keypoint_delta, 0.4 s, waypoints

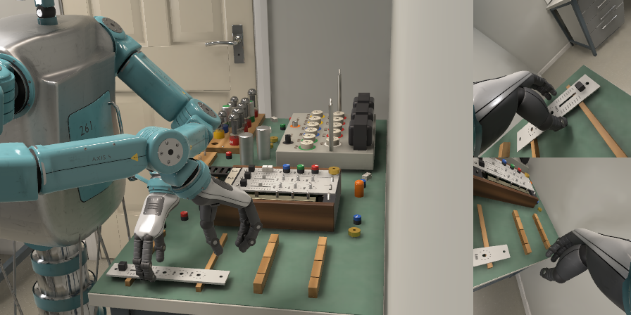R -41 510 928, 0 100 0, 93 0 37, 25, tips 15 27 125, 24 67 125, 6 66 125. L -194 612 1048, 0 100 0, 22 0 97, 53, tips 15 -13 124, 24 -80 126, 6 -81 126. Base. Camera 643, -2 36 93, 100 6 0

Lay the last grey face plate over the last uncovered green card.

R500500500504500502496500499t500500500i500500500m500500500 L500512499499499497501499505t500500500i500500500m500500500 B500500500
